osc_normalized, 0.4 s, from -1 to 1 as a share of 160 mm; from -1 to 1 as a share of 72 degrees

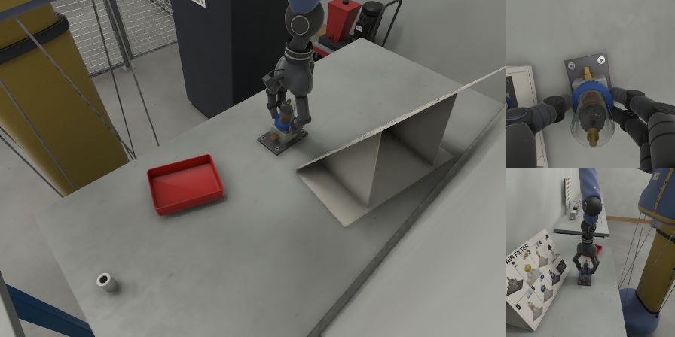R 663 196 73, 0 0 -100, -84 54 0, 48, tips 0 -35 176, 15 36 178, -15 35 178. Camera 854 -370 590, -28 56 -78, 87 49 4

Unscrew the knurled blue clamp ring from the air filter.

[-0.003, 0.005, -0.004, 0.004, -0.003, 0.630, 0.56, 0.000, 0.000, 0.000, 0.000, 0.000, 0.000, 0.000, 0.000, 0.000]
